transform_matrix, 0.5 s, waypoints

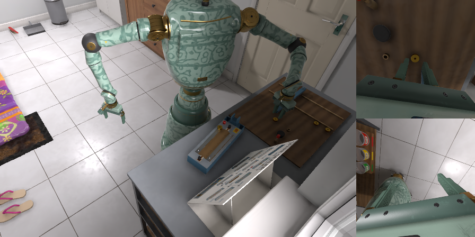R 102 -523 682, 0 0 -100, -56 -83 0, 110. L 426 350 863, 0 0 -100, -98 -21 0, 35. Base. Camera 1175 -427 1798, -65 19 -73, 24 97 3
right matrix: 0.828 -0.560 0.003 0.102 -0.560 -0.828 -0.001 -0.523 0.003 -0.001 -1.000 0.682; gripper: 0.110
left matrix: 0.206 -0.978 -0.001 0.426 -0.978 -0.206 -0.003 0.350 0.003 0.002 -1.000 0.863; gripper: 0.035
base: 0.000 0.000 0.000

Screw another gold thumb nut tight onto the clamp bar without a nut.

right matrix: 0.828 -0.560 0.003 0.102 -0.560 -0.828 -0.001 -0.523 0.003 0.000 -1.000 0.682
left matrix: 0.204 -0.979 0.000 0.427 -0.979 -0.204 -0.002 0.351 0.002 0.001 -1.000 0.825
